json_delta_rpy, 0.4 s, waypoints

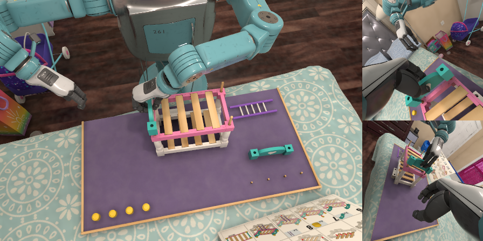R 482 -334 264, 0 0 -100, 58 81 0, 32, tips 15 23 124, 24 70 125, 7 70 126. L 543 -113 253, -1 -3 -100, 6 100 -3, 7, tips 14 -36 124, 23 -57 125, 6 -57 125. Base. Camera 916 -65 876, -45 5 -89, 18 98 -3

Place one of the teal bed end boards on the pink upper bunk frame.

{"right": {"position": {"x": 0.2, "y": 0.0, "z": 0.2}, "thumb": {"thumb_x": -0.7, "thumb_y": 0.4, "thumb_z": 0.0}}, "left": {"position": {"x": -0.1, "y": -0.2, "z": -24.8}, "grip": 0.00, "thumb": {"thumb_x": 0.6, "thumb_y": -16.2, "thumb_z": -5.4}, "index": {"index_x": -1.4, "index_y": 8.7, "index_z": -3.1}, "middle": {"middle_x": -0.4, "middle_y": 7.9, "middle_z": -3.7}}}
